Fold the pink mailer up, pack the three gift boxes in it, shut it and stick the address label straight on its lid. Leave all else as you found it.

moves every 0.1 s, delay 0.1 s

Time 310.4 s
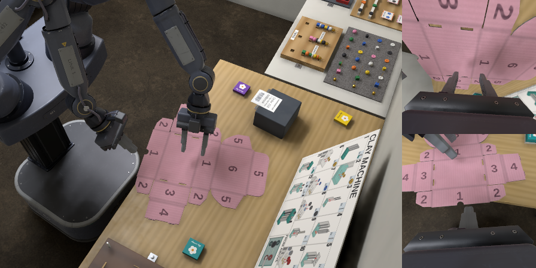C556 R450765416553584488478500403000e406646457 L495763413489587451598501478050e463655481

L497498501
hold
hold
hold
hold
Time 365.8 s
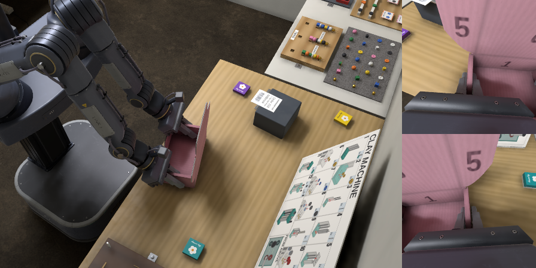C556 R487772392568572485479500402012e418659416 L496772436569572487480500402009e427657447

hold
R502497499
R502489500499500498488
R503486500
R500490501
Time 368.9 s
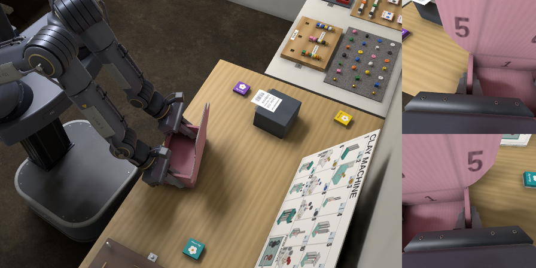C556 R487772392567573486479500402009e417659415 L496772436568572486480500402009e427657447

R499499501500500500500
hold
hold
hold
hold
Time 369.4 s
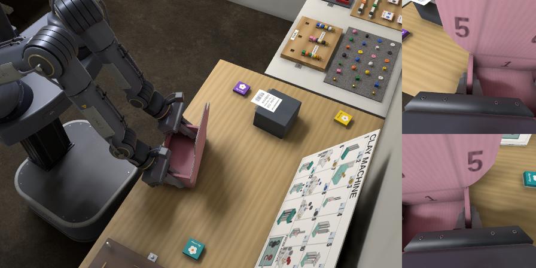C556 R487772392567573486479500402009e417658414 L496772436569571486480500402009e427657447

R500499501500500500504
hold
R502497500499500498500
R505494499499501496500
R508495498
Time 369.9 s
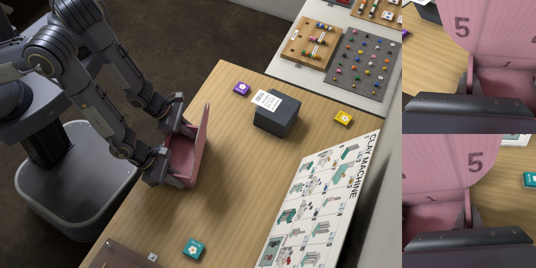C556 R488771392568572486480500402013e417658415 L496772436569571486480500402009e428657447

R511498497
R509503498
R504507499
R500509500
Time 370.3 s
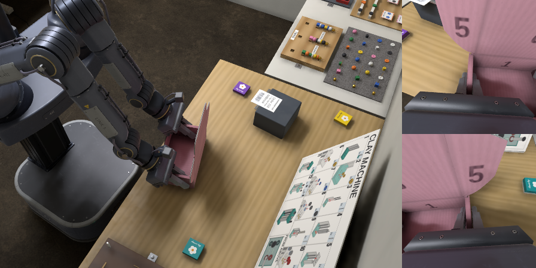C556 R492772391569571485479500402013e418660415 L496772436568572486480500402009e428657447

R499510500
R499511500500500499495
R499510500500500499500
hold
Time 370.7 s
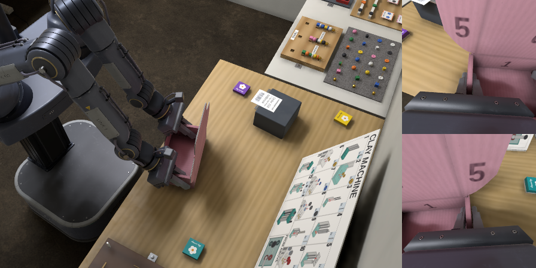C556 R492772391569571485479500402013e418661414 L496772436568572486480500402009e428657447

hold
hold
hold
R500510500499500498497
R500511500
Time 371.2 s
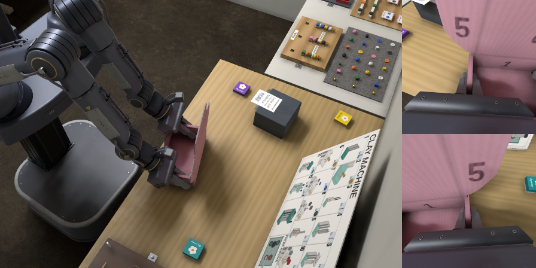C556 R492772391568572485479500402009e418661414 L496772436568572486480500402009e428657447

hold
hold
R500507500
R500502500500500498511
hold
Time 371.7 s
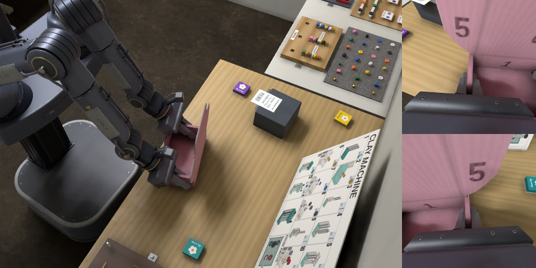C556 R492772391568572485479500402009e418661414 L496772436568572486480500402009e427657447

hold
hold
R500502501
hold
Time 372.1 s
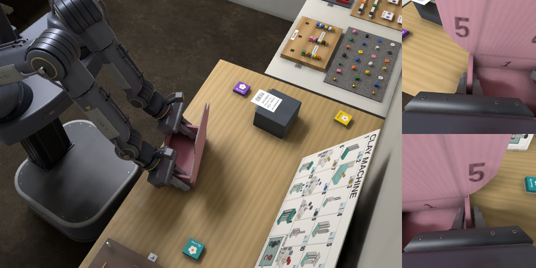C556 R492772391568572485479500402020e418660414 L496772436568572486480500402009e427657447

R499502501
R498498501
R496494501
R494492501
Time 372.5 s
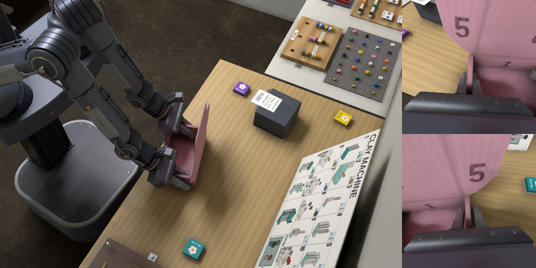C556 R492772391568572485479500402020e418660414 L496772436568572486480500402009e427657447

R495492501
R496496501
hold
hold
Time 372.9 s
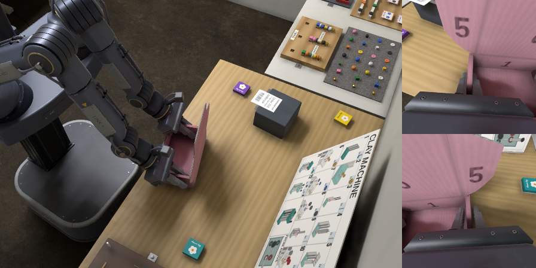C556 R490769391569571485479500402020e417658415 L496772436568571486480500402009e428657447

hold
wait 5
Re497501487
Re494501479
Re493501476
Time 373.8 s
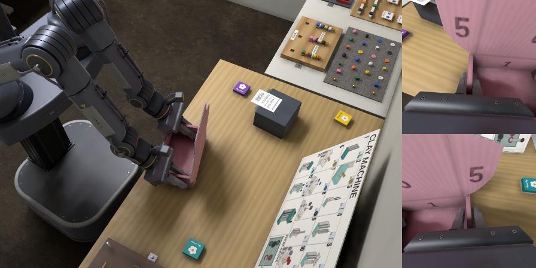C556 R490769391569571485479500402020e417658413 L496772436568572486480500402009e428657447

Re494502478
Re494502478
R500500500498500499504e497504486
R501499499492499499500
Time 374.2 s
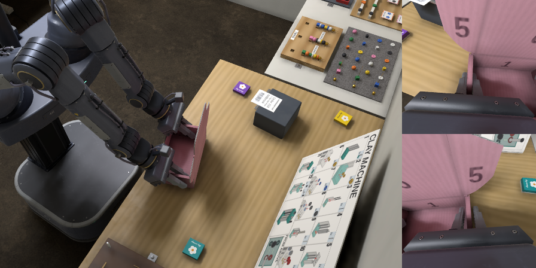C556 R490769391569571485479500402020e414658405 L496772436569571486479500402009e428657447

R502499499487499499500
R504497499484499499500e514504539
R503498498485500499500e512507534
R502501499491500499500
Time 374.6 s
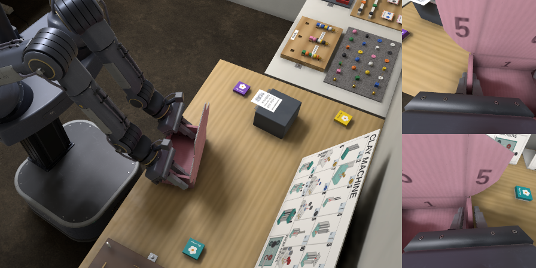C556 R491769390571565472480480404024e418659416 L496772436568572486480500402009e428657447

R500506500
R500508500499500500500
R500508501
R499510501
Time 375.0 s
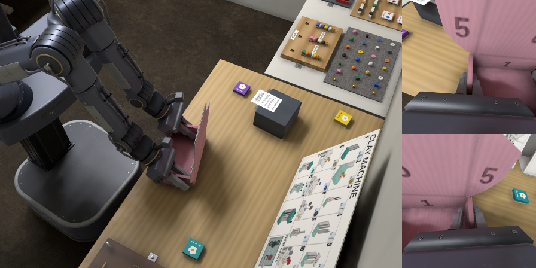C556 R491771390571564470480477405024e420661418 L496772436568572486480500402009e428657447

R499511500500500499493
hold
hold
R500510500
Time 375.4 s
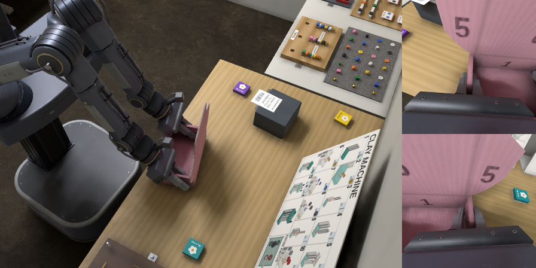C556 R491771390570565470480477405020e420662418 L496772436568572486480500402009e428657447

hold
R500511500
R500512500
hold
hold
L500500500500500500500
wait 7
R500507501500499498505 L500500500500500500511
R500501501
R500497500499499498500
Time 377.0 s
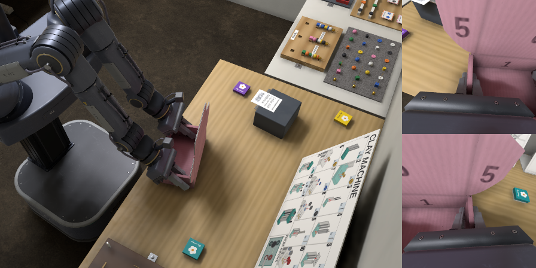C556 R491771390570565470480478405019e419662418 L496772436568572486480500402009e428657447

R500495500500500498500
R499495502506500498500 L502497500500500499500
R497497503512500499496 L504493500499500498500
R495498502515500500500 L505492498
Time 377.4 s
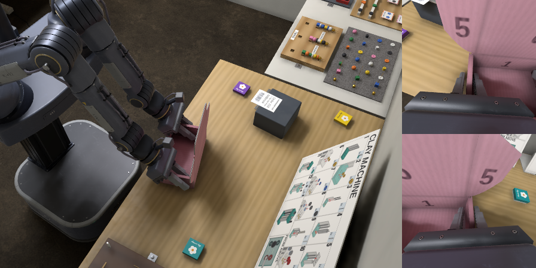C556 R491770391570566472480481404024e418660416 L496772436568572486480500402020e427657447

R494499503515500501500 L504493498
R496498503511500501500 L502495498
hold
hold
